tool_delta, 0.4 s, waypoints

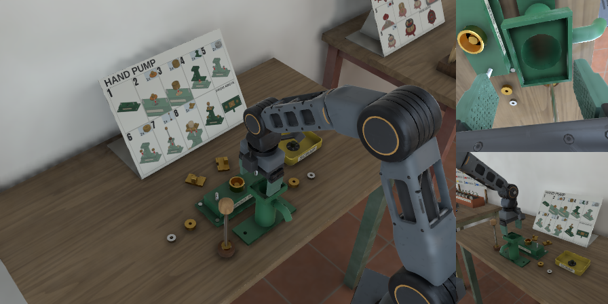R 77 844 804, -1 100 1, 65 1 -76, 82. Camera 1009, 0 69 73, 100 0 0

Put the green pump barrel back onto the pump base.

R500513504499500500500
